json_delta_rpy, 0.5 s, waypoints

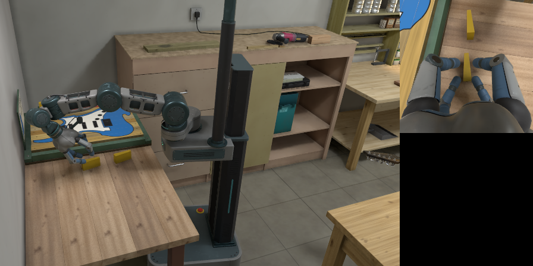R 509 153 893, -56 -23 -80, 25 87 -43, 44, tips 0 -32 157, 32 0 157, 0 32 157, -32 0 157. Base. Camera 283 1530 1770, -16 -86 -49, -99 16 6

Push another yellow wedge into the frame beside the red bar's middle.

{"arm": {"position": {"x": 0.1, "y": 1.9, "z": -34.3}, "rotation": {"roll": 0.0, "pitch": 0.0, "yaw": 2.0}, "thumb": {"thumb_x": 0.0, "thumb_y": 0.2, "thumb_z": 0.1}, "index": {"index_x": -0.3, "index_y": 0.0, "index_z": 0.1}, "middle": {"middle_x": 0.0, "middle_y": 0.0, "middle_z": -0.2}, "ring": {"ring_x": -0.4, "ring_y": 0.0, "ring_z": 0.1}}}
